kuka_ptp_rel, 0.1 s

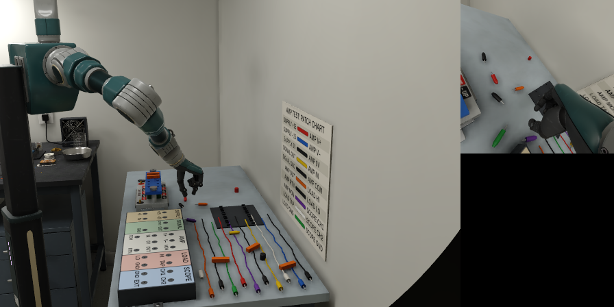R joints 20 80 -66 122 10 -43 81, 386 -290 89, 0 2 -100, 100 -5 0, 8, tips 15 30 124, 15 64 125, 6 44 74, -10 40 66, -22 40 59. Torso joints 890. Base. Camera -447 -1554 627, 61 75 -26, 78 -63 -1

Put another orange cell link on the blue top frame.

PTP_REL {A1 -0.88, A2 0.71, A3 0.50, A4 -0.97, A5 -0.67, A6 -0.88, A7 3.72}
GRIP(8.3)
